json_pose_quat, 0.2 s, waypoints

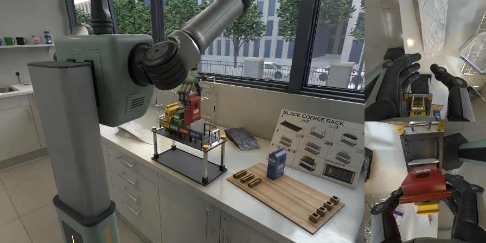R 465 -73 374, -2 -1 -100, -99 16 2, 79, tips 0 -50 145, 23 46 147, 0 47 146, -23 36 146. L 572 412 314, 0 1 -100, 98 -20 -1, 21, tips 0 20 145, 23 -18 146, 0 -18 147, -23 -18 147. Base. Camera -452 -660 661, 77 54 -34, 57 -82 -2
{"right": {"position": [0.465, -0.073, 0.374], "rotation": [0.012, 0.650, -0.760, -0.004], "gripper": 0.079, "thumb": [0.000, -0.050, 0.145], "index": [0.023, 0.046, 0.147], "middle": [0.000, 0.047, 0.146], "ring": [-0.023, 0.036, 0.146]}, "left": {"position": [0.572, 0.412, 0.314], "rotation": [0.004, -0.774, -0.634, 0.000], "gripper": 0.021, "thumb": [0.000, 0.020, 0.145], "index": [0.023, -0.018, 0.146], "middle": [0.000, -0.018, 0.147], "ring": [-0.023, -0.018, 0.147]}, "base": [0.000, 0.000, 0.000]}

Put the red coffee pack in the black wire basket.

{"right": {"position": [0.465, -0.072, 0.336], "gripper": 0.064, "thumb": [0.000, -0.033, 0.144], "index": [0.023, 0.035, 0.146], "middle": [0.000, 0.034, 0.146]}, "left": {"position": [0.572, 0.413, 0.314], "thumb": [0.000, 0.021, 0.145], "index": [0.023, -0.017, 0.146], "middle": [0.000, -0.019, 0.147]}}
